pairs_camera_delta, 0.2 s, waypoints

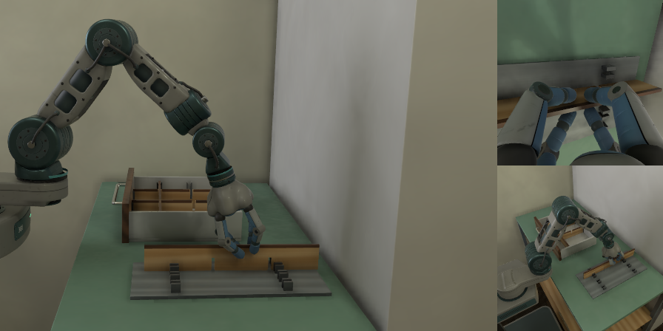R -8 185 1462, 30 92 23, 76 -9 -64, 24, tips 0 -21 157, 22 0 157, 0 22 157, -22 0 157. Base. Camera 534, 4 -98 -20

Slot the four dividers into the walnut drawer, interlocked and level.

position x=+0 y=+0 z=+0 rotation rx=+0.1 ry=-0.8 rz=+0.5 grip=-5 thumb thumb_x=+0 thumb_y=+4 thumb_z=+0 index index_x=-5 index_y=+0 index_z=+0 middle middle_x=+0 middle_y=-5 middle_z=+0 ring ring_x=+5 ring_y=+0 ring_z=+0 | base forward=+0 left=+0 turn_left=+0.0
